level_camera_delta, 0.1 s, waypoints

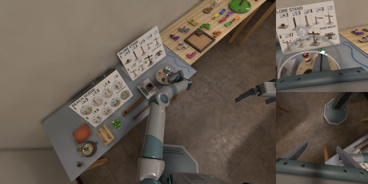R 511 670 198, 0 100 0, -100 0 8, 128. L 149 1032 609, -51 42 75, 83 0 56, 5. Base. Camera 1898, -8 93 37, 100 9 0

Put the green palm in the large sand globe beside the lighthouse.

R500500500500500500500 L500502500500499500495 B500500500
